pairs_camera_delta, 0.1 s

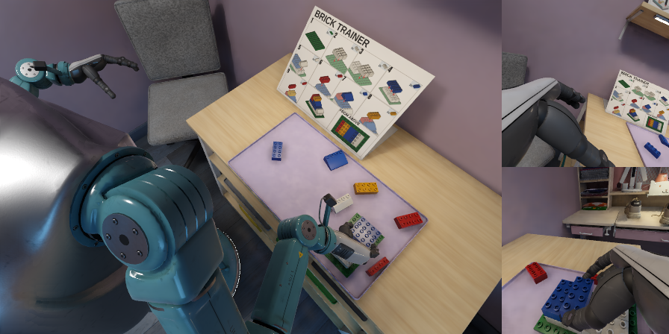R 286 182 658, 57 -7 82, 65 65 -39, 39, tips 16 9 125, 16 81 126, 6 45 62. L -381 -260 759, 87 46 16, -39 85 -34, 96, tips 15 12 123, 21 -106 124, 4 -106 125. Base. Camera 748, -5 -47 -88

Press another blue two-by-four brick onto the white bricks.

R: position x=+2 y=+4 z=+9 grip=-15 thumb thumb_x=+3 thumb_y=+32 thumb_z=-6 index index_x=+2 index_y=-31 index_z=-7 middle middle_x=+0 middle_y=+0 middle_z=+0 | L: position x=+0 y=+0 z=+0 | base forward=+0 left=+0 turn_left=+0.0
